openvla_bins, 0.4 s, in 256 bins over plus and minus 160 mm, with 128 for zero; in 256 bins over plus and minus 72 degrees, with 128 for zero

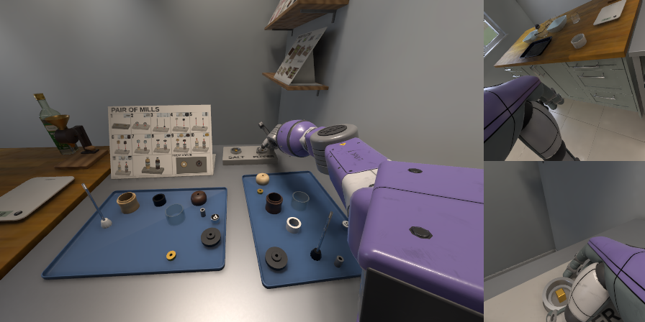R 106 -61 882, -48 44 76, 66 -39 64, 35, tips 15 12 124, 15 80 125, 6 45 63, -10 43 56. L -501 347 -175, 0 86 51, 78 32 -53, 96, tips 15 12 123, 21 -106 124, 4 -106 125, -13 -107 122. Base. Head -52 31. Camera 1344, 0 -86 -51

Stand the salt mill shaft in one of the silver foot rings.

136 120 115 128 128 128 119 128 124 128 128 134 128 128 128 134 128 125 134 128 128 128 128 128 128 255 128 128 128 128 128 128 128 128 128 128 128 128 128 128 128 128 128
